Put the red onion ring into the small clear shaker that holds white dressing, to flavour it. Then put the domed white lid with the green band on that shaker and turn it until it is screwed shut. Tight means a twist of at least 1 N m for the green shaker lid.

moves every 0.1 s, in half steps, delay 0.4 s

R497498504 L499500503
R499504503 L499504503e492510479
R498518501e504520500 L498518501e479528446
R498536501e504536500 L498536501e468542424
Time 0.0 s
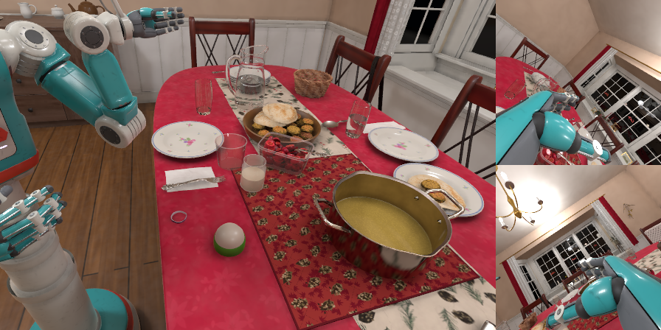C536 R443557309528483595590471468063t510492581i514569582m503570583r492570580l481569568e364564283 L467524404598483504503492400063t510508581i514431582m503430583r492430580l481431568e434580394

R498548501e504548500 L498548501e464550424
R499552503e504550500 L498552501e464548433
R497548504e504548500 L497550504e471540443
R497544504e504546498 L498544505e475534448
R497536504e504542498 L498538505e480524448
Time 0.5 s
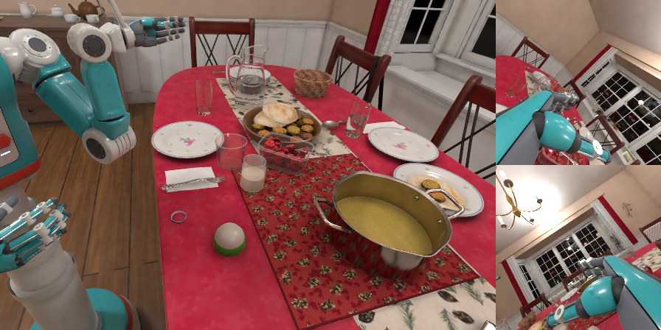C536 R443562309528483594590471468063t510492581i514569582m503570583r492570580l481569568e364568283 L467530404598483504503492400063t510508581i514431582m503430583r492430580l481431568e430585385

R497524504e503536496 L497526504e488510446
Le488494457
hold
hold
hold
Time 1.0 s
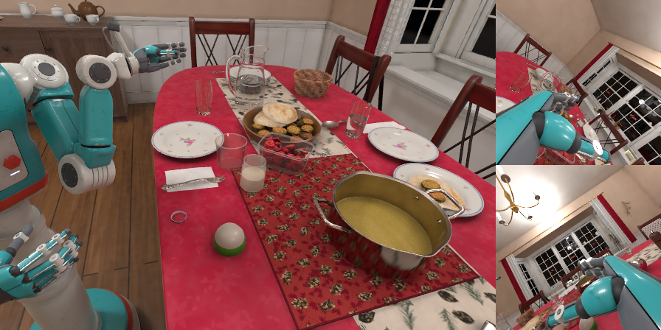C536 R443574309528483595590471468063t510492581i514569582m503570583r492570580l481569568e364580283 L467541404598483504503492400063t510508581i514431582m503430583r492430580l481431568e423595370

hold
hold
Lm500502500
Li498500500m500513498r500509501l500502501
Lt500501499i497500499m500531489r500526496l501516504
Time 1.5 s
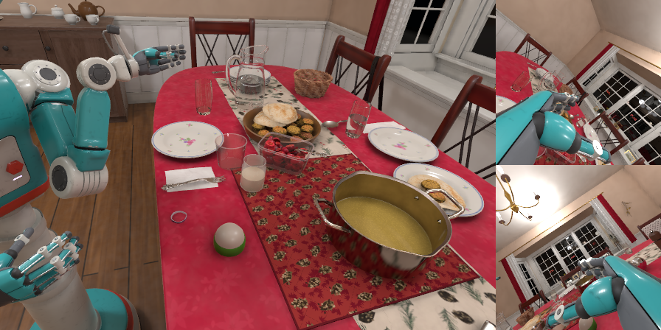C536 R442575309528483595590471468063t510492581i514569582m503570583r492570580l481569568e364582282 L467542404598483504503492400063t510508581i514431582m503430583r492430580l481431568e421594364

Lt500500498i497500498m501536473r501540479l504537496
Lt500501498m502526470r502533467l505540477
Lt500500499i499499498m501510478r501516469l503525470
Ll501506477
Lr500500494l500499492
Ll500500498
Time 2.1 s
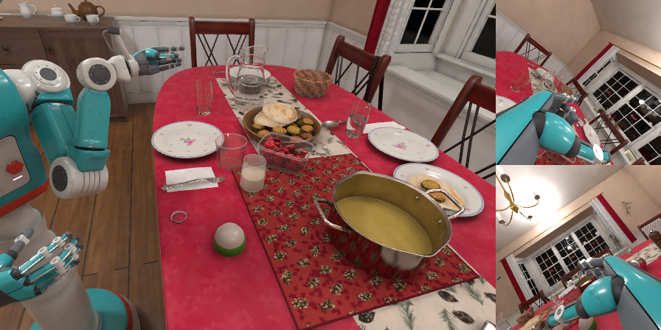C536 R442575309528483595590471468063t510492581i514569582m503570583r492570580l481569568e364582282 L467542404598483504503492400049t510507580i511432582m503466564r492465568l484460569e421594364

Rt500499500i500502500 Ll500500499
Rt500494498i500507497m500504498r500502499
Rt500488493i500513492m500511494r500508496l500504497
Rt499486490i500516489m500513492r500514492l499509493 Ll500500499
Rt499489491i500512491m500513491r500514490l499511490
Ri500509492m500509493l498511489
Rt501497497i500505495r500505495
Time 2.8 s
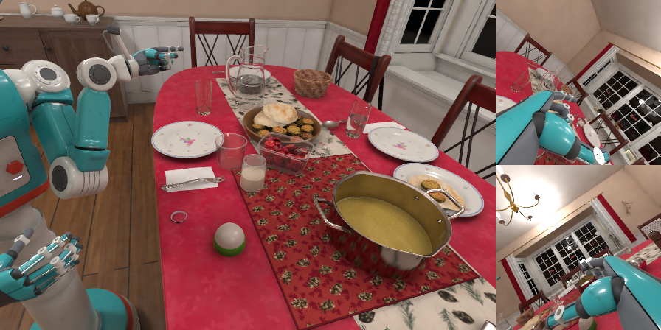C536 R442575309528483595590471468063t510491581i514571582m503571582r492571580l481569568e364582282 L467542404598483504503492400047t510508580i510430580m504471549r493474544l486475541e421594364

Ri500503496
Ri500502497l499503496
Ri500502497
Ri500502497
R499500507498502501500t500504504i500494503m500495504r500495504l501497504 L506500495511504504500t500497498i500505497e505512515
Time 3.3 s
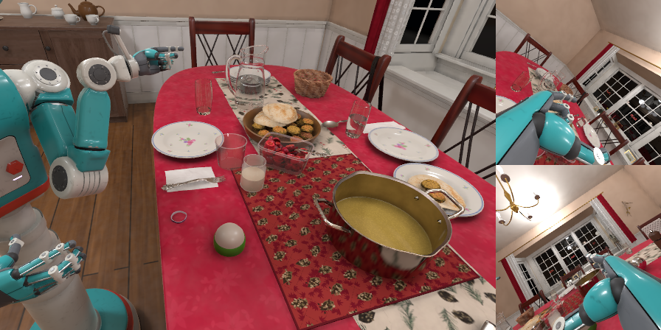C536 R442575309528483595590471468063t509476570i514587572m502588571r492587569l480580558e364582282 L467542404598483504503492400047t510508580i510430580m504471549r493474544l486475540e421594364

R501502515497504504500i500494503 L525502477535514512500t500496497e519532549
R505506524497506508500i500495502m500495504r500496504 L541506461557524522500t500496496i500504496e533546584
R506508531496508511500t500502502i501499499m500496503r500497503 L548514451569528525500t500496496i500504496e538544613
R507510534494510512500t500502501i501501498 L546522447576530524500t500495496i500504496e534534628
R507512539495512513500t500501501i500501498m500499500 L542534445579532527500t500492501i500507500r500500499l501500499e523520619
R509514542495512513500t500501501i500502498 L537544443583532525500t500499499i500500499e511510597
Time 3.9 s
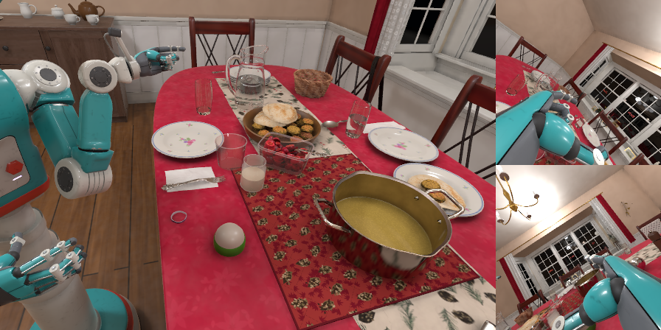C536 R443575310530484594590472467063t510478572i513581576m502585574r492584571l481579559e364582282 L469542401599486499499502400042t510505578i510435578m504471549r493474544l486475540e423597368

R510516544493512514500i500502498 L533552443584534524500t500500498e503504581
R510516544494514516500i500502497 L526562443585536521500t500502498e499498578
R510518544494514516500m500500501 L520570449587538521500
R510520544493512514500 L513580454588540518500
R509522542493512514500 L505586460586544517500
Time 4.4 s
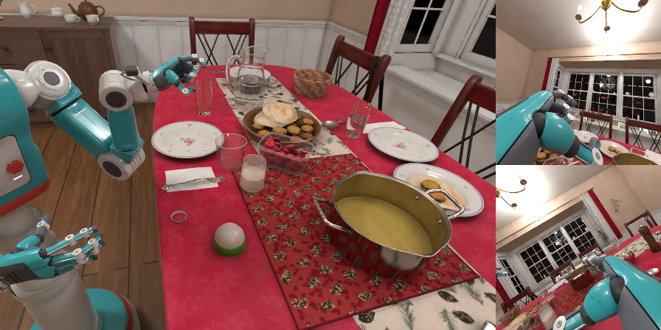C536 R445578319539492592589480460063t510481575i514578578m503581576r492581574l481578560e364585283 L481550386595520474468560427031t510497575i510442575m504471549r493474543l486475539e430605397

R508524540495512513500 L497592466582548514500
R509526538496510511500 L490594474579550513500
R508528536496510511500 L482596482577552512500
R507530534496510511500 L475596490571556510500
R506534532495508509500 L469592499566558509500
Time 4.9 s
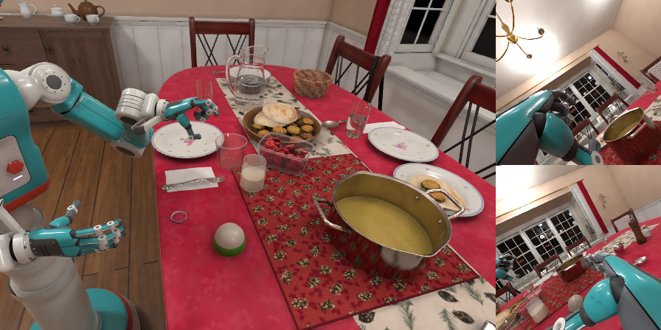C536 R449584330550503586586490450063t510481575i514580575m503581576r492581574l481578560e367593288 L486571373578557475441581504034t510499573i510439573m504471549r493474543l486475539e429602418

R506536531495506509500 L463588506560558509500
R504536527497506508500 L459582511553560510500
R505536524498506505500 L455574517546560509500
R503534521498504505500 L451566523537558509500
R502530519498504505500 L449560524531558510500
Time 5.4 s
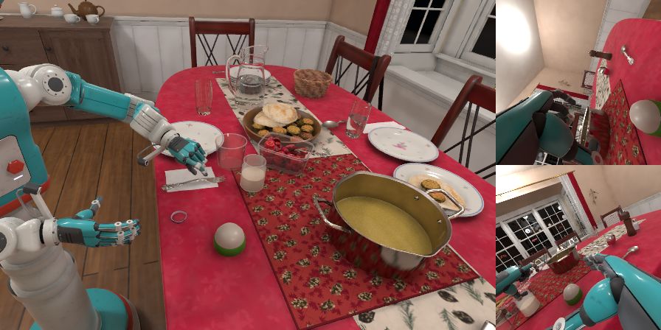C536 R452592339557511581582496443063t510481575i514580575m503581577r492581574l481578560e371602297 L481596369562577488456547576034t510499573i510439573m504471549r493474543l486475539e428589434

R502526514 L449552524527556510500
R502522513499502503500 L452544525520552510500
R500516509 L459530522512542507500
R498508505 L477514511506524504500
R498502501
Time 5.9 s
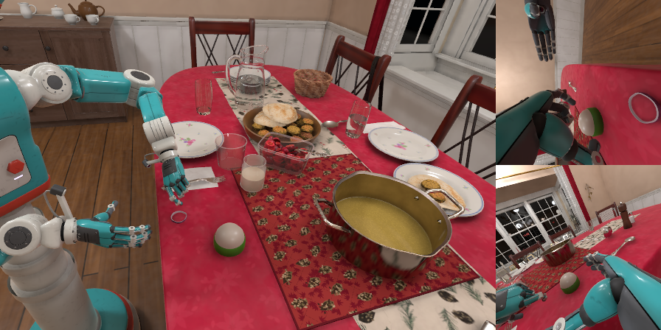C536 R453601345560517578580499439063t510481575i514580575m503581577r492581574l481578560e372608305 L470616374550586491502510600034t510499573i510439573m504471549r493474543l486475539e428577441

hold
hold
hold
hold
L496498500
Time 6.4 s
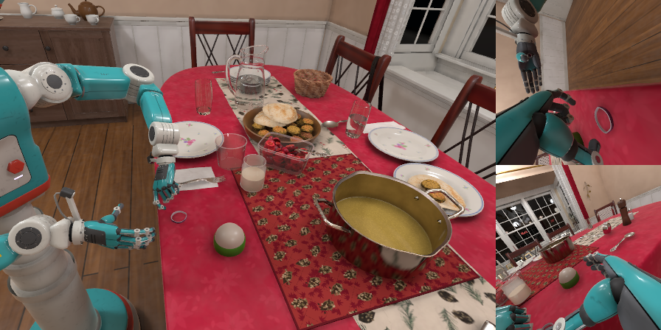C536 R454605347560518578579500439063t510481575i514580575m503581577r492581574l481578560e372610308 L462623379542590487530500595034t510499573i510439573m504471549r493474543l486475539e427575442

R495496498 L493496499
hold
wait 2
L507518492
L516536488
L516544488
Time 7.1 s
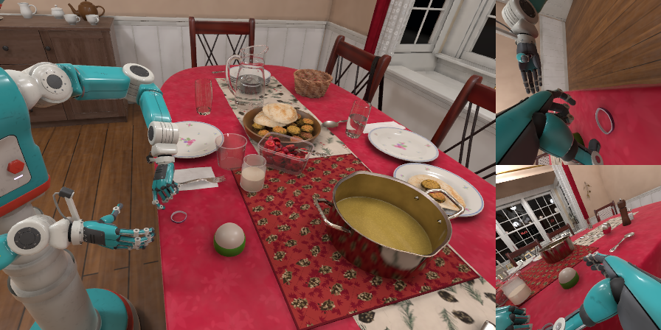C536 R454605347560518578579500439063t510481575i514580575m503581577r492581574l481578560e372610308 L462623379542590487530500595034t510499573i510439573m504471549r493474543l486475539e427575442

L514540491
L510530493
L509520496
L504510498
hold
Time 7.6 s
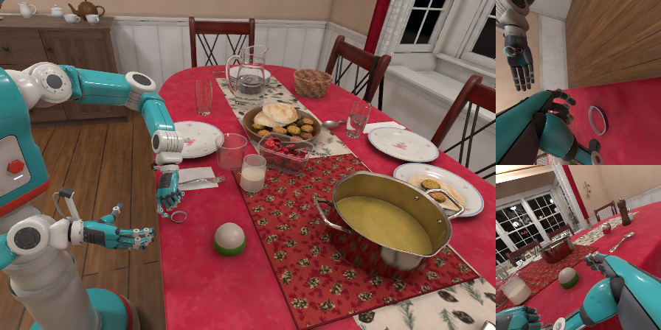C536 R454605347560518578579500439063t510481575i514580575m503581577r492581574l481578560e372610308 L465629377542590487530500595034t510499573i510439573m504471549r493474543l486475539e429580439

hold
Lt500495499i499505499
Li500505499
Li500505499
Lt501495500i501505500
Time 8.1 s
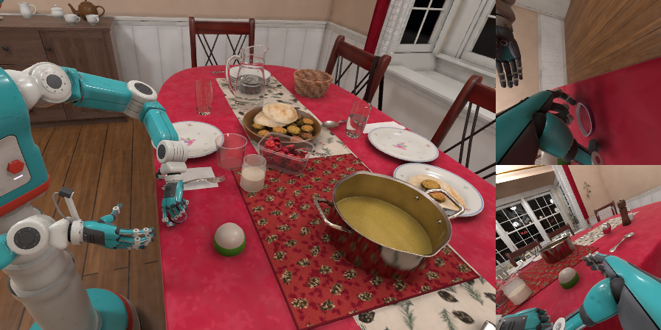C536 R454605347560518578579500439063t510481575i514580575m503581577r492581574l481578560e372610308 L467634376542590487530500595034t510499573i510439573m504471549r493474543l486475539e429584437

Lt500495500i500505500
L497498499t500496500i500505500
Lt500501500i500501500
Lt500499500i500503500m500500499
Lt501496499i501504499m500500498r500500498l500500499
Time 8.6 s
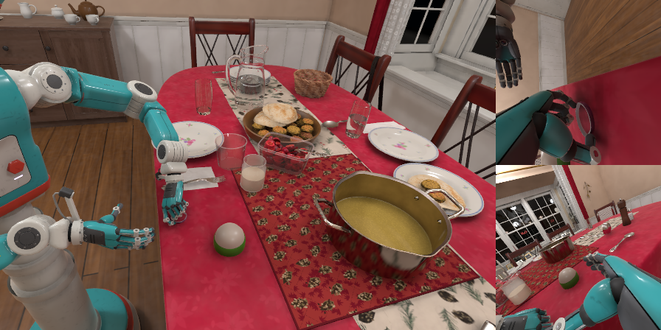C536 R454605347560518578579500439063t510481575i514580575m503581577r492581574l481578560e372610308 L467634376542590487530500595024t510493572i510446572m504471549r493474543l486475539e429584437

Li501505499l500500498
L497496499t501495499i501505499m500500498r500500498
L497490499t501494500i501506499m500500498r500500498l501500498
L497482499
L497476499m500500498r500500498
L496466500t500497499i500503499r500499499l500499499
L496456500l500499500
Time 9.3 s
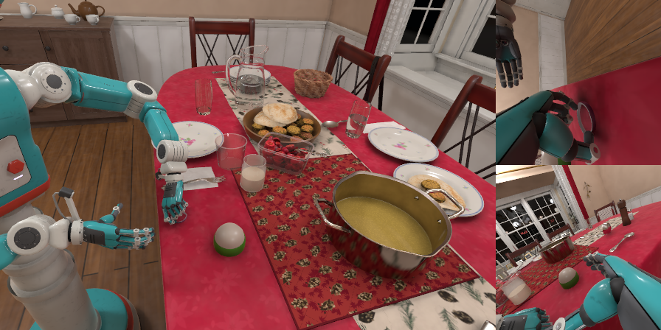C536 R454605347560518578579500439063t510481575i514580575m503581577r492581574l481578560e372610308 L467634376542590487530500595021t510491572i511449572m504471547r493474541l486475537e429584437

L497460499t500497499
L498478501
hold
L497498499
hold
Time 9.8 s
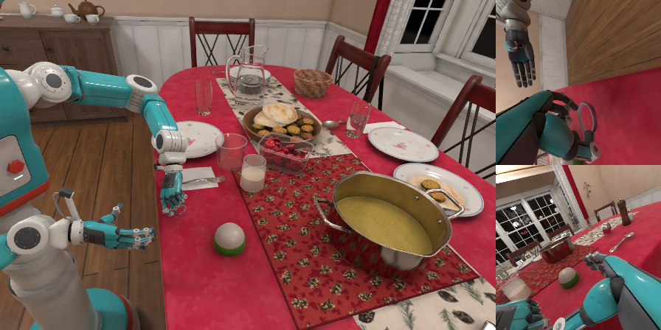C536 R454605347560518578579500439063t510481575i514580575m503581577r492581574l481578560e372610308 L467626376542590487530500595020t510490572i510450572m504471544r494473539l486474536e429581438

L500496500500498500500
L514488511500486500500
L532476525500472500500
L547466538500458500500
L556462544500452500500
L561460544500448500500
L562458546502448499500
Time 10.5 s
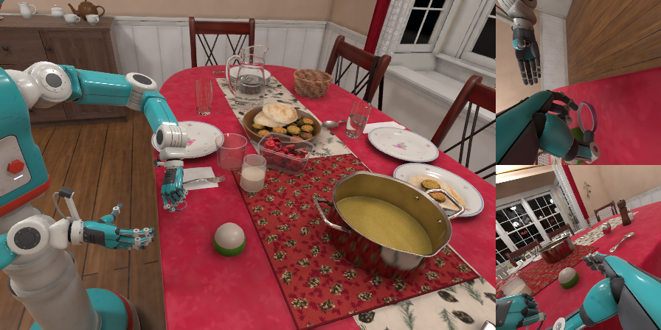C536 R454605347560518578579500439063t510481575i514580575m503581577r492581574l481578560e372610308 L468623377542590488527500596020t510490572i510450572m504471544r493473539l486474536e430579439

L562458546502448499500
L562458546500448500500
L564460547500450500500
L569464552502454499500
L573476556501464497500
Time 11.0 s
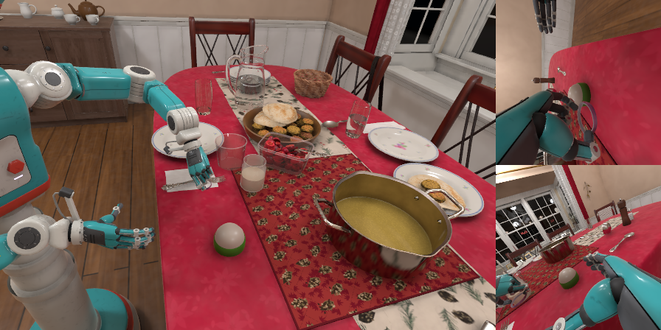C536 R454605347560518578579500439063t510481575i514580575m503581577r492581574l481578560e372610308 L483614388543590507485500599020t510490572i510450572m504471544r493473539l486474536e430574440

L576490557499478498500
L569500552500490500500t500496499i501505499
L555504541t500495499
L529502524t500494499i501506499l500500499
Lt500495499i501505499m500500499
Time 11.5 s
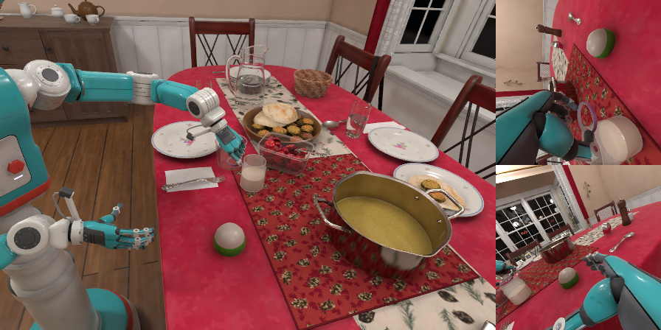C536 R454605347560518578579500439063t510481575i514580575m503581577r492581574l481578560e372610308 L502605402536590524446500584020t510490572i510450572m504471544r493473539l486474536e434576436

Lt500496499i501504499
L496498500t500496500i500504499m500500501
Ll500500501
hold
L493504499
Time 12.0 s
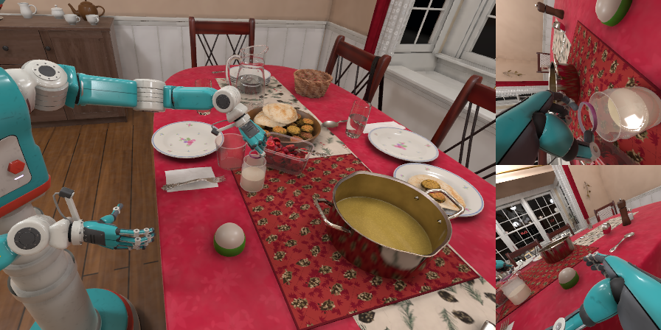C536 R454605347560518578579500439063t510481575i514580575m503581577r492581574l481578560e371610308 L514606411535590525442500582020t510490572i511450573m504471544r493473539l486474535e440576426

L490516498
L490522498
L495522498
L495518498
hold
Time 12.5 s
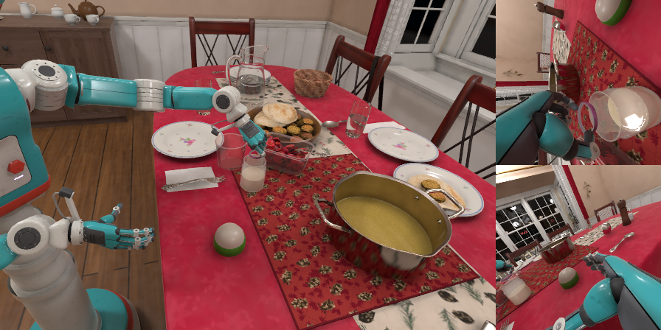C536 R454605347560518578579500439063t510481575i514580575m503581577r492581574l481578560e372610308 L514606411535590525442500582019t510490572i510450573m504471545r493473539l486474536e440577427

hold
hold
hold
Lt500497499i500503499
Lt500499500i500501500
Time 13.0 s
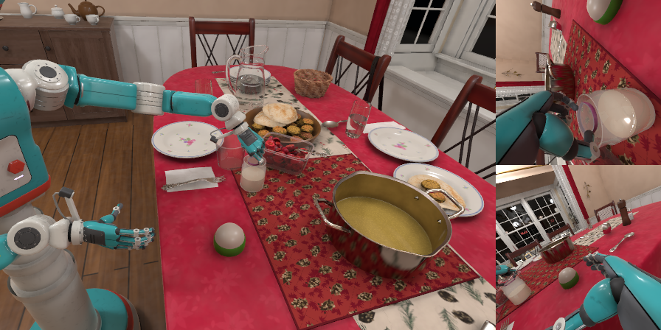C536 R454605347560518578579500439063t510481575i514580575m503581577r492581574l481578560e372610308 L513611411535590525442500582019t510490573i510450573m504471545r493473539l486474536e439579427

Lt500501500i500499500
Lt500504500i500497500
Lt500506500i500494500
Li500493500m500500502r500500501l500500501
Lm500500503r500500503l500501502
Lm500500503l500501503
L496496500r500500503
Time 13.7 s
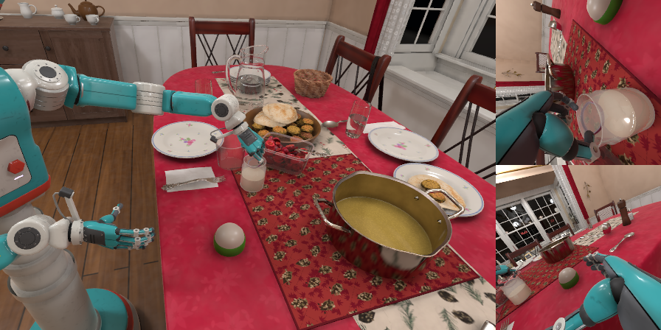C536 R454605347560518578579500439063t510481575i514580575m503581577r492581574l481578560e372610308 L513611411535590525442500582021t510491573i510449573m504471545r493473539l486474536e439579427

L496488500m500500501r500500501
L496478500r500500501
L495464498
L494458496500496500500
L490474494495478509500
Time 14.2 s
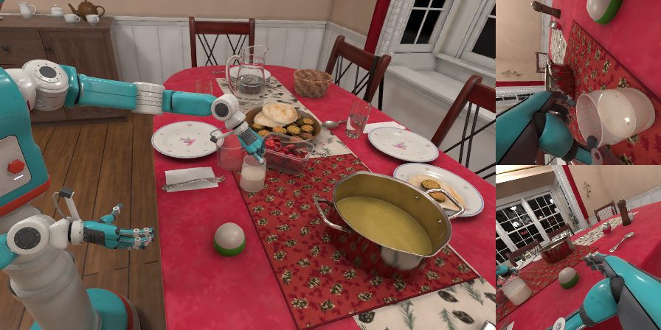C536 R454605347560518578579500439063t510481575i514580575m503581577r492581574l481578560e372610308 L513611411535590525442500582029t510496572i510442573m504471548r493473542l485475539e439579427

L484494490490458516500
L483502488486442518500
L483502488483436515500
L483502488482432509500e504500494
L484502490479428503500
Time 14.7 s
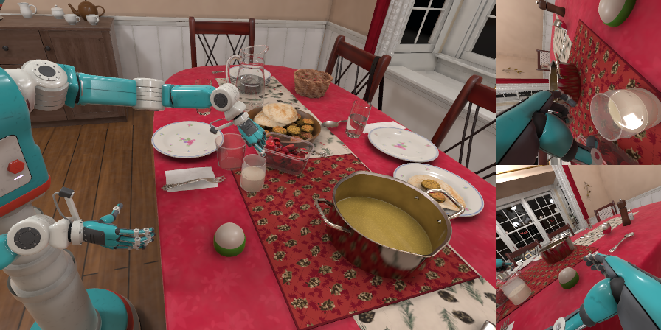C536 R454605347560518578579500439063t510481575i514580575m503581577r492581574l481578560e372610308 L512604411531591526437499578029t510496572i510442573m504471549r494473543l485475539e440576427

L488500493478424495500
L492502493474422488500
L494502492472420478500
L495502494468420471500
L496502497465422463500
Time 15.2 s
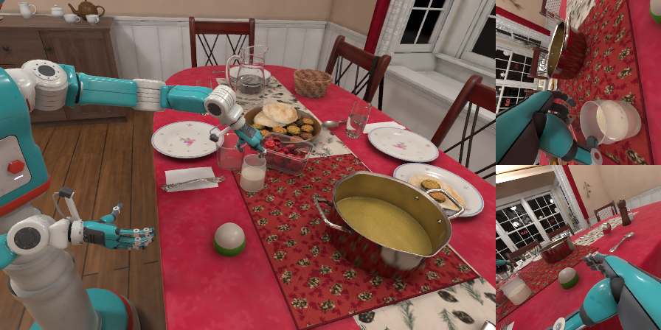C536 R454605347560518578579500439063t510481575i514580575m503581577r492581574l481578560e372610308 L509605408507597522405500532029t510496572i510442573m504471549r494473543l485475539e440576427

L497502499463426455500
L496504500461430450500
L496504500457432443500
L493502503455438437500e489532490
L489500505453444434500
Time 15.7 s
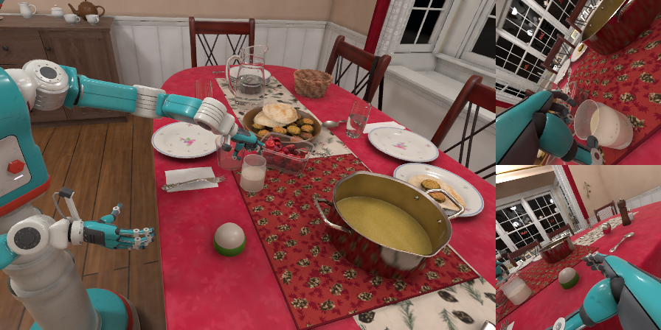C536 R454605347560518578579500439063t510481575i514580575m503581577r492581574l481578560e372610308 L508606406518598504410518461029t510496572i510442573m504471549r494473543l485475539e439581426

L486500507452450432500
L481500507451454430500
L477498508453462429500
L477496507458468434500
L483496506473480457500
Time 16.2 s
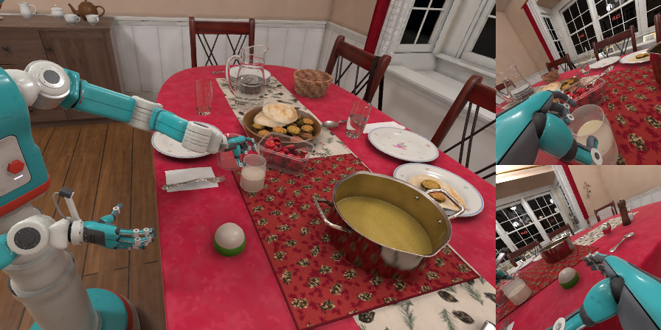C536 R454605347560518578579500439063t510481575i514580575m503581577r492581574l481578560e372610308 L509607406566575493461526412029t510496572i510442573m504471549r494473543l485475539e435589425

hold
hold
hold
hold
Lt500502502i500496501m500499503r500500501
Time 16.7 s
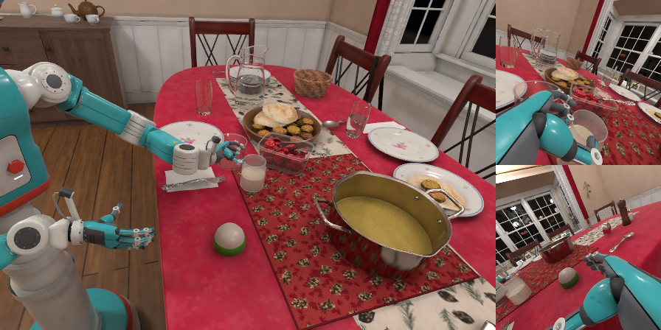C536 R454605347560518578579500439063t510481575i514580575m503581577r492581574l481578560e372610308 L505605408596527500500501400029t510496572i510442573m504471549r494473543l485475539e430599421

Lt501510505i500486502m499492516r500501509l501500504
Lt501518504i502479500m499469527r498484528l500495519
Lt500523498i504477496m499448519r497458531l496472529
Lt499519493m500450505r496440513l493447514
Li502492497r500454497l493448495
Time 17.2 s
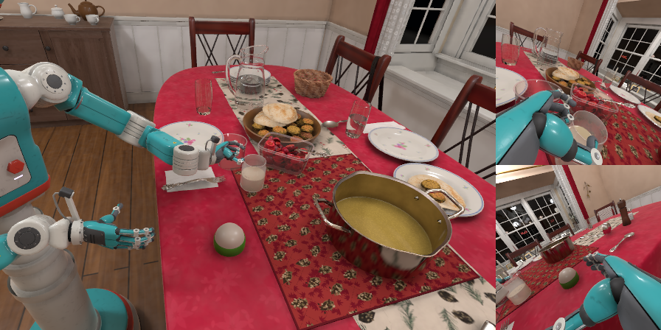C536 R454605347560518578579500439063t510481575i514580575m503581577r492581574l481578560e372610308 L505605408597526500500500400030t510496573i510441573m504471549r494473544l485475539e430599421

Lm500488495l497469485
Lt500501498r502493496l500491492
L497504499t500498502i500505504m500504504r501504504l502503503e498508490
L500530500t500496503m500505504r500504504l501503504e492522477
L505560502t500496503i500505504m500505504r500505504l501503504e487530464
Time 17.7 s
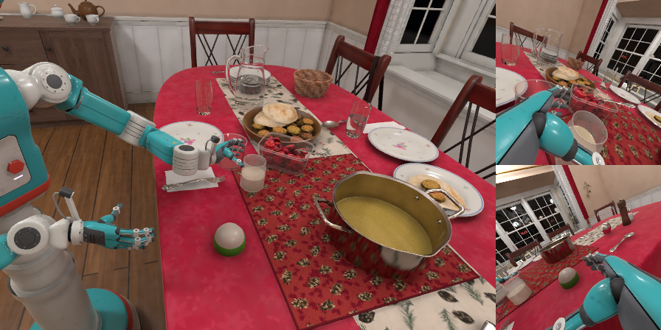C536 R454605347560518578579500439063t510481575i514580575m503581577r492581574l481578560e372610308 L505605408597526500500500400063t510523572i514414571m503416573r490419573l480427564e430599421

L516574506t500497503i500505504m500506504r500504503l501503503e493526452
L526570508499500498500t500498502m500504503l501502502e505514445
L531546510e514502445
L527522510t500497501r500501500e516496450
L513508505t500494503i500505502m500503501e511496468
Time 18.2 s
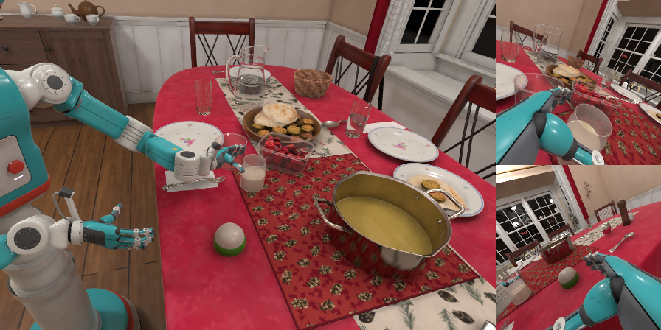C536 R454605347560518578579500439063t510481575i514580575m503581577r492581574l481578560e372610308 L506612408597526500500501400063t510521573i514418574m503417575r492418573l481421560e428602418

Lt500500501i500501500m500501500
Lt500500501i500499499
hold
Lm500499500
hold
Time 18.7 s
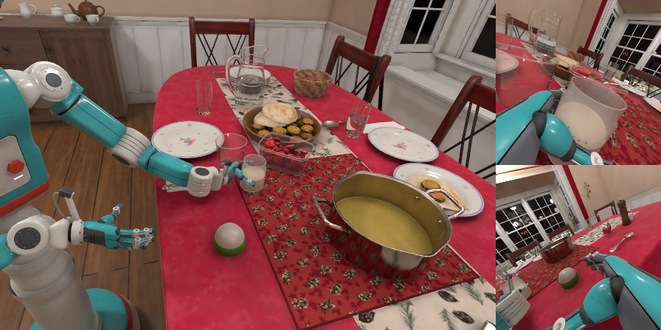C536 R454605347560518578579500439063t510481575i514580575m503581577r492581574l481578560e372610308 L513623410597525500500500400063t510517576i514423578m503422578r492421575l481423562e430604406

Lt500500499
L496494500
hold
hold
hold
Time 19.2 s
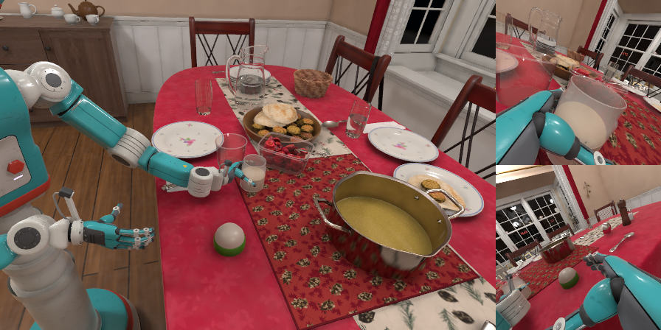C536 R454605347560518578579500439063t510481575i514580575m503581577r492581574l481578560e372610308 L513623410597525500500500400063t510516577i514422577m503422578r492421575l481423562e430604406

Lt500496503i500505503m500506503r500505503l500504503
hold
Li500505503m500505503l500504503
Lt500497501i500505503m500505502r500504503l500504503
Lt500492503i500505503m500505502r500504502l500504503
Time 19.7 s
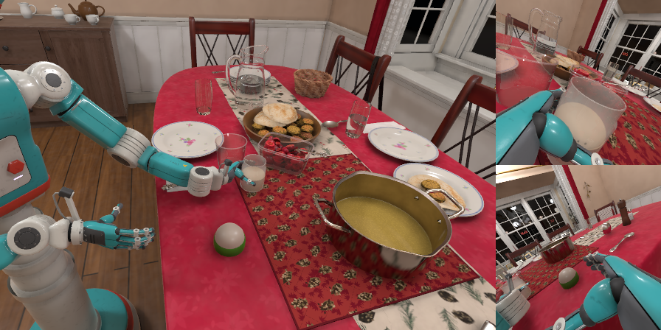C536 R454605347560518578579500439063t510481575i514580575m503581577r492581574l481578560e372610308 L513623410597525500500500400063t510516576i514422577m503421578r492421575l481423562e430604406

Li500501500m500505501r500505502l500504503
Lt500499500m500504500r500506501l500504502
Lm500505500l500503502
Lm500505500r500505500
Lm500506500r500505500
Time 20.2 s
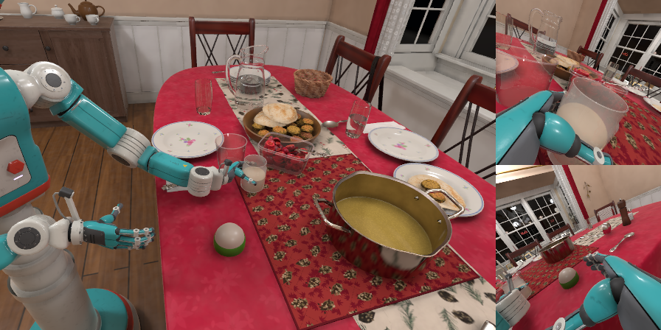C536 R454605347560518578579500439063t510481575i514580575m503581577r492581574l481578560e372610308 L513623410597525500500500400063t510511580i514428581m503430582r492428579l481430567e430604406

Li500501500m500501500l500504502
Lt500482503i500511503m500505500r500503500
Lt501464501i499521504m500510500r500505500
Lt503451494i499528502m500514499r500507500
L496490500
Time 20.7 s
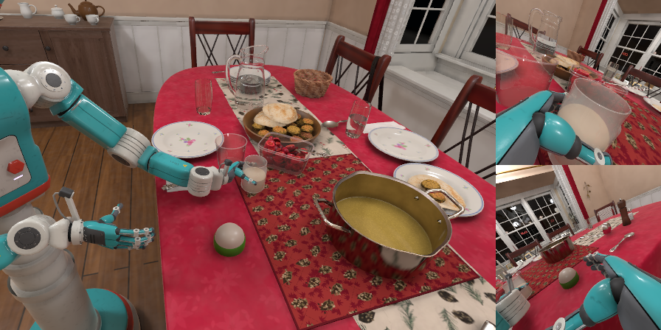C536 R454605347560518578579500439063t510481575i514580575m503581577r492581574l481578560e372610308 L513623410597525500500500400063t510511580i514428581m503436582r492436580l481434569e430604406

L492474497498504501500
L479468483500514500500t503452493l500501500
L458476462500528500500t503448492i500531499m501518497l501505501
L441486446500542500500e440532533
L432492437499550498500l500507502
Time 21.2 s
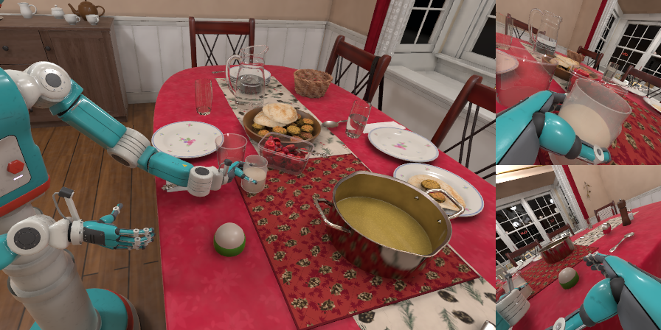C536 R454605347560518578579500439063t510481575i514580575m503581577r492581574l481578560e372610308 L513622410597525500500500400063t510507581i514431582m503437583r492437580l481437571e430604407

L429496434499552498500e438522532
L428498432499554498500e443514529
L430496431499554498500t502447491i500527498m500519497e453504531
L430496431499554498500e466496536
R497500499 L430498431499554498500e475490536
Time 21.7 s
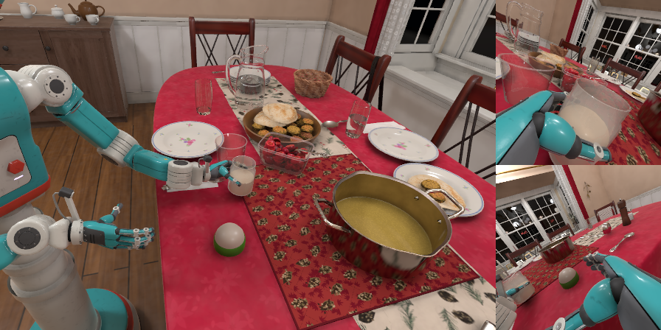C536 R454605347560518578579500439063t510481575i514580575m503581577r492581574l481578560e372610308 L502618400593525473473499404061t511508581i514436583m503437583r492437580l481439571e418610415

L431498429499554498500e485488534
L436504435499550498500e491490524
L447516445499542498500e486500507
L463526464499528498500e481508489
L481530483500514500500e482512482
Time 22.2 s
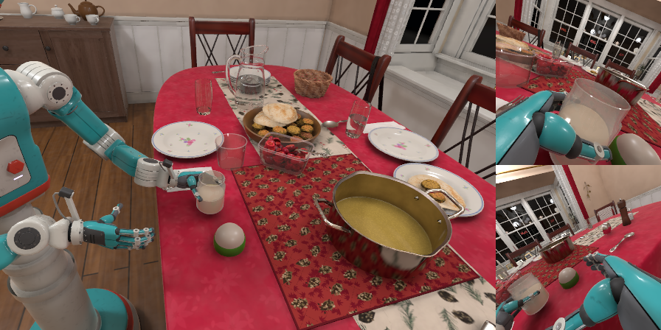C536 R454605347560518578579500439063t510481575i514580575m503581577r492581574l481578560e372610308 L484618381571524434432499427061t512507581i514436583m502437583r492437580l481440571e405611424

L493524494e490510485
Le498506490
hold
hold
L500504500t501449492i499527498m500517498l500505501
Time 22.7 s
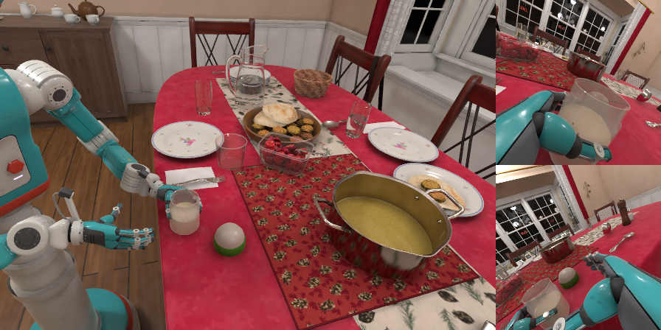C536 R454605347560518578579500439063t510481575i514580575m503581577r492581574l481578560e372610308 L472622369547523415413500451061t512507581i514436583m502437583r492437580l481440571e401612425

Lt501462499i499517500m500510499r500501500l500499499
Lt499488503i499497499m500494498r500491498l499490495
Lt497508496i499485493m500486495r500487496l498487493
L500502500t495513493i499485493m500484493r500484494l500486491
Lt500515491i499488493m500487494l500491493
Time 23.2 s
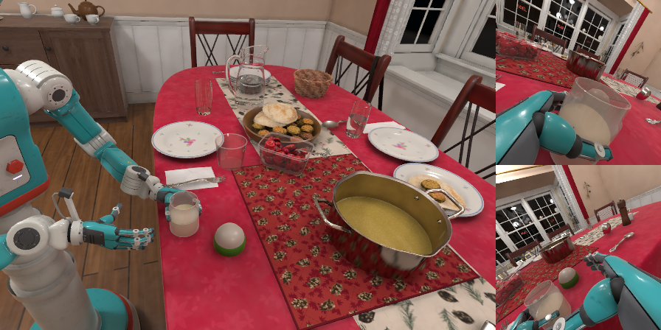C536 R454605347560518578579500439063t510481575i514580575m503581577r492581574l481578560e372610308 L472624369547523415412500452061t513507581i515436583m503437583r492437580l482440571e400612424

Lt498508495i500495497m500495497r500495497
Lt499501499i500499500m500499500l500498498
L496498502i500501501l500499499
L493494512
L487484524
